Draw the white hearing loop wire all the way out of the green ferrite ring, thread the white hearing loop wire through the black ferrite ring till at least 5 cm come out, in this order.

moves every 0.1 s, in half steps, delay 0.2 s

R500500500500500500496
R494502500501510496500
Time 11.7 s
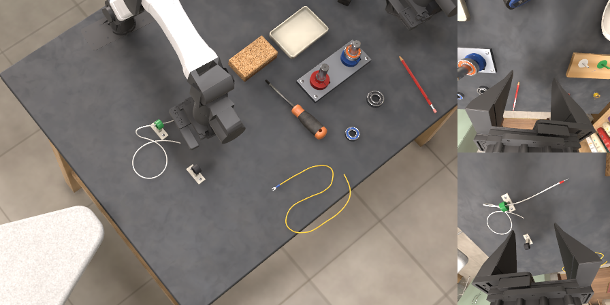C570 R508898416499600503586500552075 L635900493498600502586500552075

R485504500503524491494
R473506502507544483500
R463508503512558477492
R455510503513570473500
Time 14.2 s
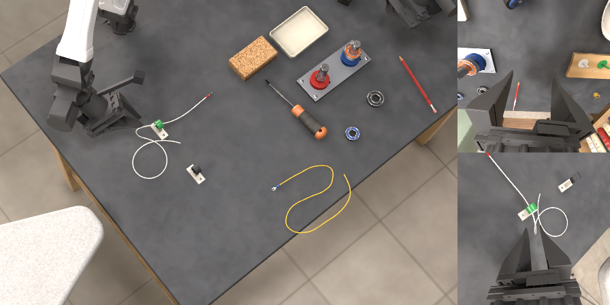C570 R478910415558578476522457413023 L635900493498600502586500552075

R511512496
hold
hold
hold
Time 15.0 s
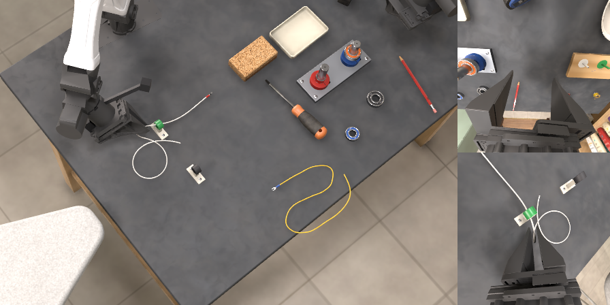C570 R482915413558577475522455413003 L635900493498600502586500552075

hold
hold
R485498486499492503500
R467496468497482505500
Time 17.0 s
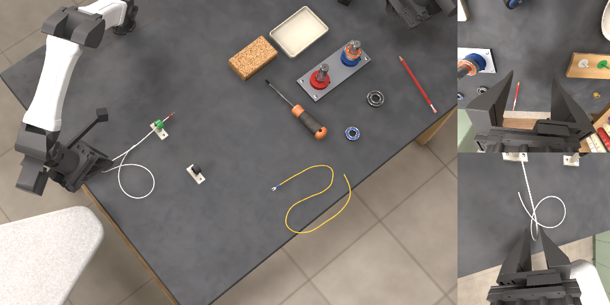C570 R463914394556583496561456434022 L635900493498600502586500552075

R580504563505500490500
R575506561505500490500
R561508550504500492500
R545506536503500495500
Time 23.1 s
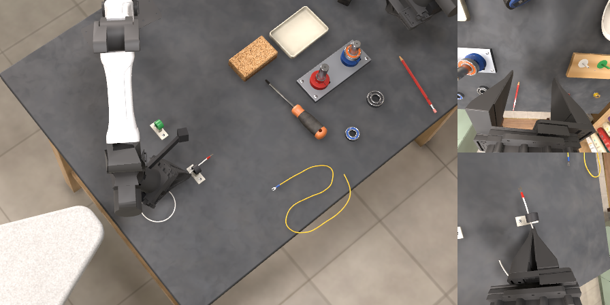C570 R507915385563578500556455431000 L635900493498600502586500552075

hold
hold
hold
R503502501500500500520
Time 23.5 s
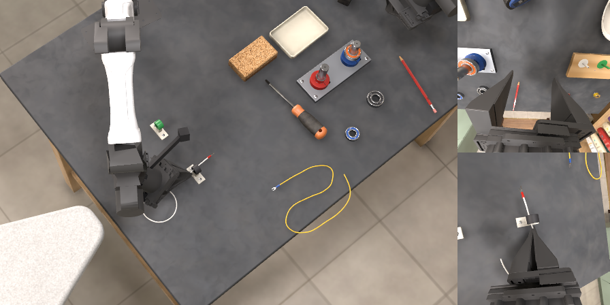C570 R507916385562578501557455431000 L635900493498600502586500552075

hold
R503504501
hold
R503502501
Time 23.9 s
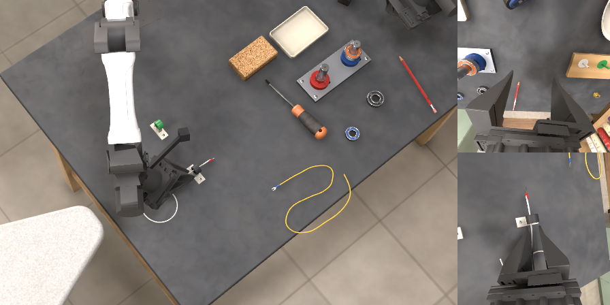C570 R507916385563578501557455431020 L635900493498600502586500552075

R488504487
R474508470
R465510463
R465512467
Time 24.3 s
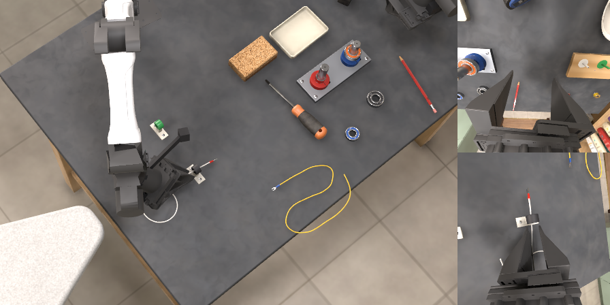C570 R506916385562578501557455431020 L635900493498600502586500552075

R475508480
hold
R497502497
R499502498499500498480
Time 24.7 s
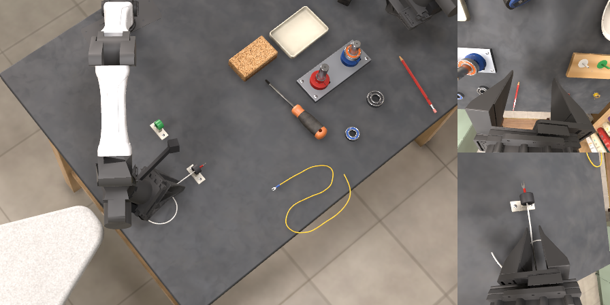C570 R500917379562578501557455431020 L635900493498600502586500552075

hold
hold
R498506501502500499500
R501504502
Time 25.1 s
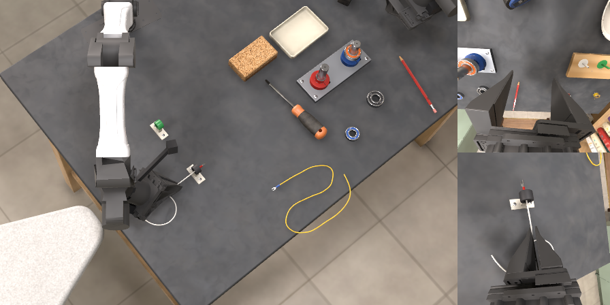C570 R500917378563578500557455431001 L635900493498600502586500552075

R514500512
R529498525
R537494532500500500500
R536490529498500501500
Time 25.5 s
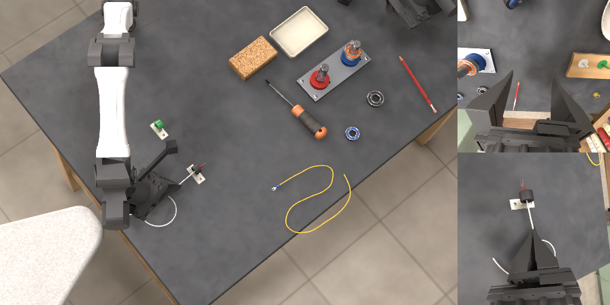C570 R502918380563578501557455431000 L635900493498600502586500552075

R524490518
R513494509
hold
R503498501
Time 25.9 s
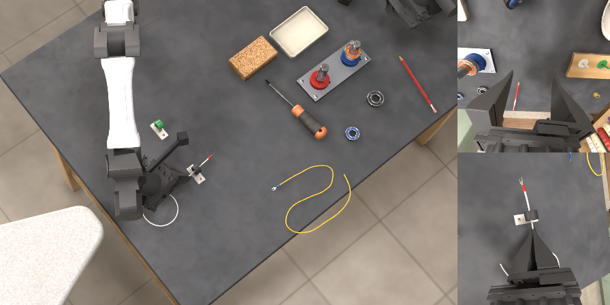C570 R507917384563578501557455431000 L635900493498600502586500552075

hold
hold
hold
R503496501498500501530
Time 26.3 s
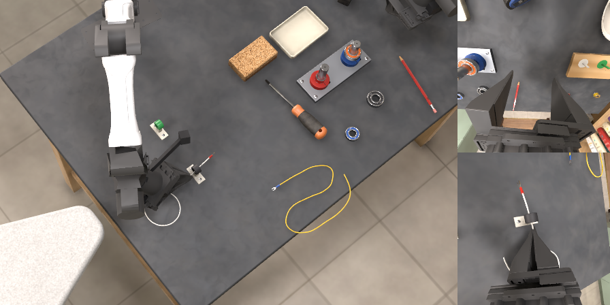C570 R508917384563578501557455431000 L635900493498600502586500552075

hold
hold
hold
hold
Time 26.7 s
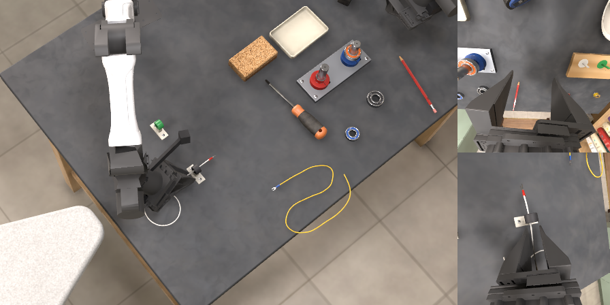C570 R508917384563578500557455431030 L635900493498600502586500552075

hold
R482502489503502510500
R460506479506504519500
R454506474506504521500
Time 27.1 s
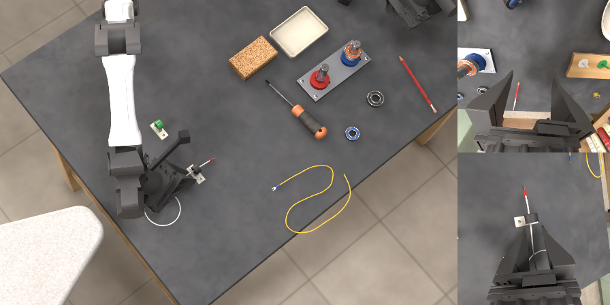C570 R508917384563578501557455431030 L635900493498600502586500552075

R457508478506504519500
R471508486505504511500
R483508493504502507500
hold
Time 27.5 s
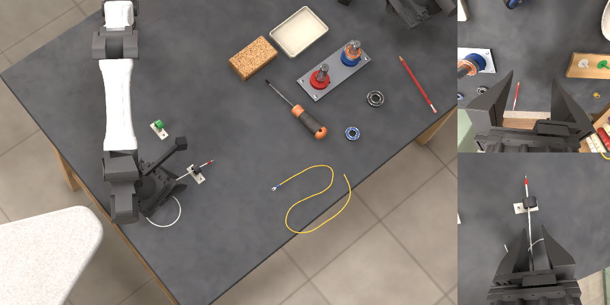C570 R501917381553585502560464428030 L635900493498600502586500552075

R495504497
hold
hold
R497504499500500500470
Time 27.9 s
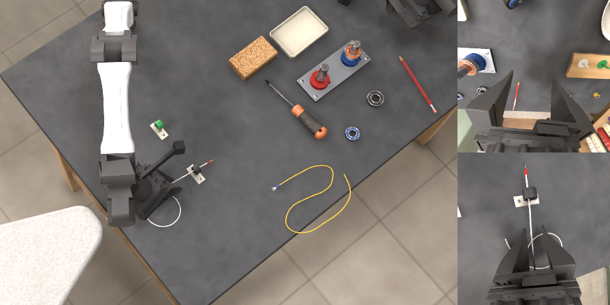C570 R499918380551586503560467427030 L635900493498600502586500552075

hold
hold
hold
R508502506
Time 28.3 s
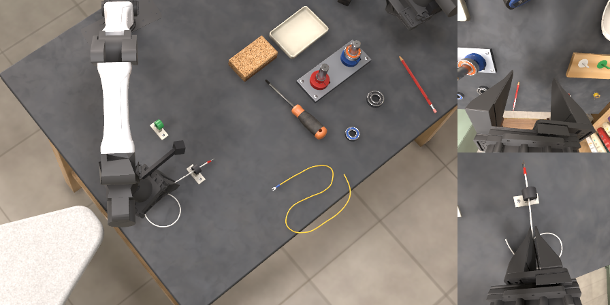C570 R499918379551586502560466427000 L635900493498600502586500552075

R527498519500500500500
R537496526
R544492526498500501500
R535490519
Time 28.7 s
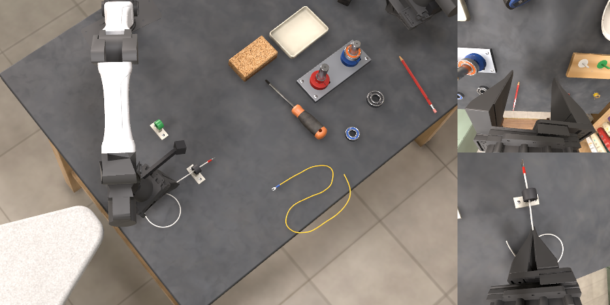C570 R501918381551586503560467427000 L635900493498600502586500552075

R520492511
R508494506
hold
hold
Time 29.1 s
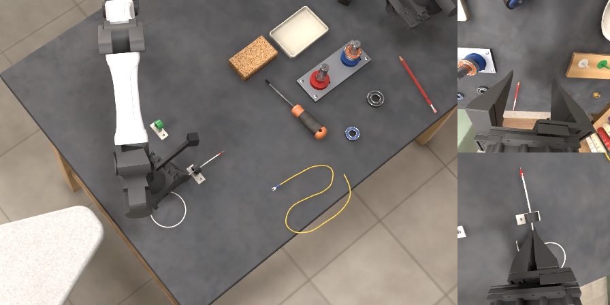C570 R507917385551586502560466427000 L635900493498600502586500552075

R502498499
hold
hold
R502496499498500501530
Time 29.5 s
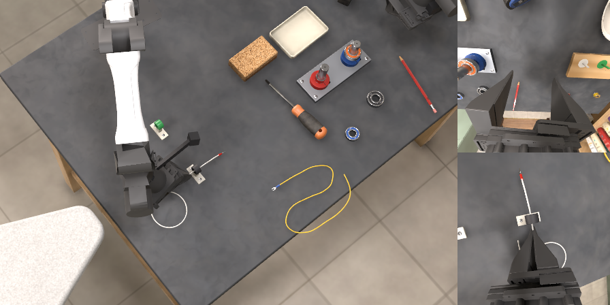C570 R507917385551586502560466427000 L635900493498600502586500552075

hold
hold
hold
R499484503498500501503
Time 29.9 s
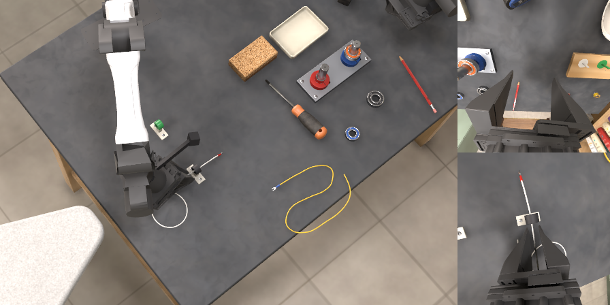C570 R507917385551586502560466427030 L635900493498600502586500552075

R492456507
R487428512498500501508
R478408515
R473408513497500499504
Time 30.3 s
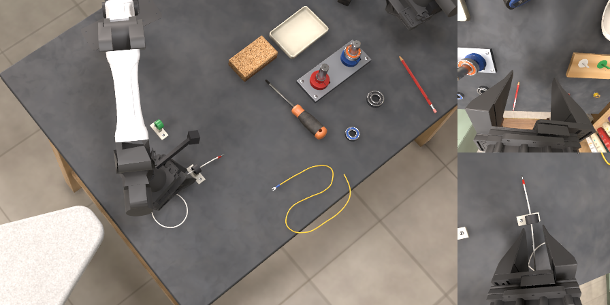C570 R506915385551586502560466427033 L635900493498600502586500552075

R474424510
R481446508
hold
R496484501
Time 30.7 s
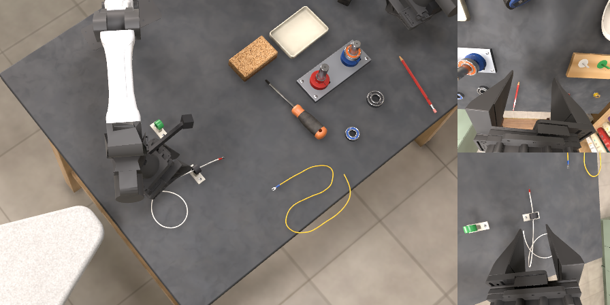C570 R502900388551586502560466427045 L635900493498600502586500552075

hold
hold
hold
hold
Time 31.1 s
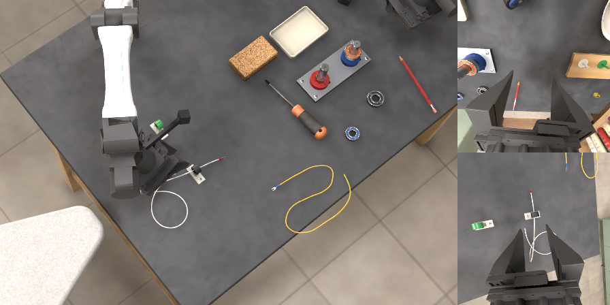C570 R501897389551586502560466427045 L635900493498600502586500552075

hold
hold
hold
hold
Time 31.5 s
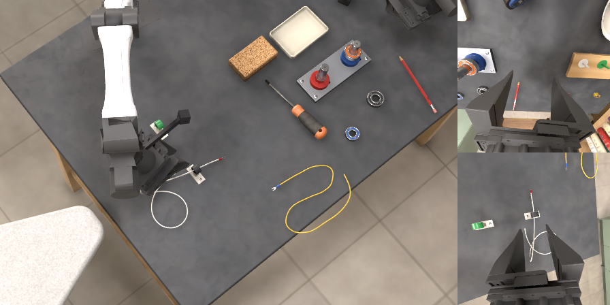C570 R501897389551586502560466427045 L635900493498600502586500552075

hold
hold
hold
hold
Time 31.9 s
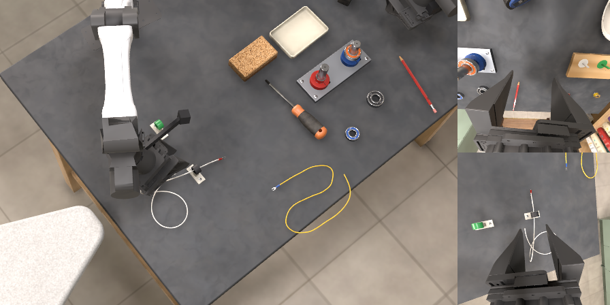C570 R501897389551586502560466427045 L635900493498600502586500552075

done
